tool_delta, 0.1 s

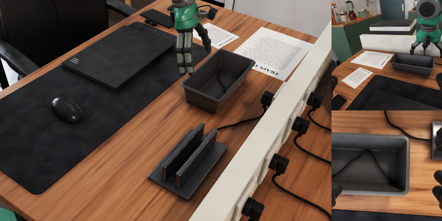R 114 539 856, 31 93 -19, -47 -2 -88, 122, tips 0 -69 146, 12 70 147, -12 70 147. L -174 387 1084, 97 22 -13, -16 16 -97, 126, tips 0 75 145, 12 -74 147, -12 -74 147. Camera 683, 3 65 76, 100 -5 0

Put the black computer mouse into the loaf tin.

R482520488505498503481t500510499i500489499m500489499 L500500500
